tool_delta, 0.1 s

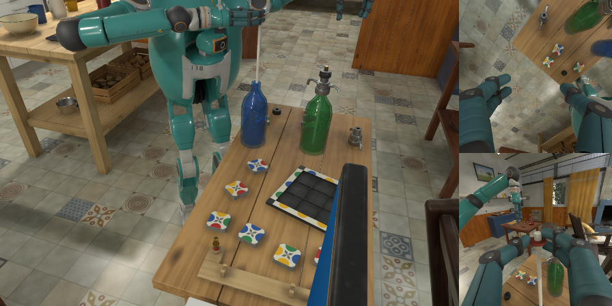R 86 252 1049, 97 -1 23, 23 0 -97, 16, tips 0 -16 145, 12 16 146, -12 17 146. L 430 297 1243, 1 100 0, -94 1 -34, 80, tips 0 49 146, 12 -47 147, -12 -47 147. Base. Camera 708, 0 59 81, 100 -1 0

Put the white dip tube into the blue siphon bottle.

R469500500500500500485t500515494i500489496m500486494 L500500500500500500501t500500500i500500500m500500500 B500500500
